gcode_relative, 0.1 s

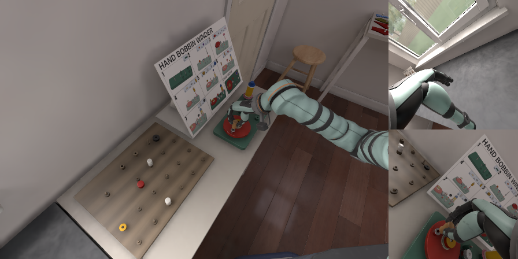R 211 -551 96, 1 -3 -100, 70 -72 2, 10, tips 13 28 104, 20 49 105, 5 51 105. L 537 158 319, 0 0 -100, -100 0 0, 81, tips 13 10 103, 18 -89 104, 3 -90 105. Base. Camera 402 -136 612, -7 -60 -79, -100 8 3

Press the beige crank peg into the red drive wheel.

T1 G91 G1 X0.1 Y0.8 Z-1.7 A-0.6 B0.0 C0.0 S0.0
